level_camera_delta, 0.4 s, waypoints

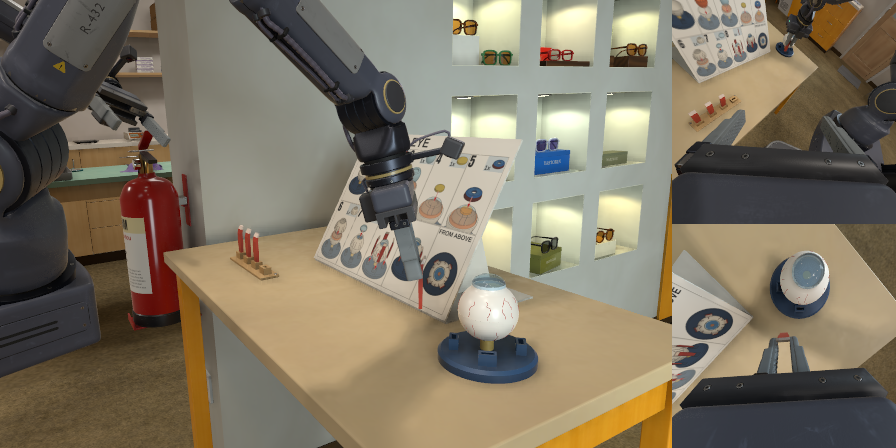R 97 214 677, 24 97 -4, -17 0 -98, 16. L -360 31 978, 64 57 -51, -41 -31 -86, 110. Base. Camera 1103, -1 22 98, 100 3 0

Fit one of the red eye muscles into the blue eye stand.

R533513460499509499493 L500500500500500500500
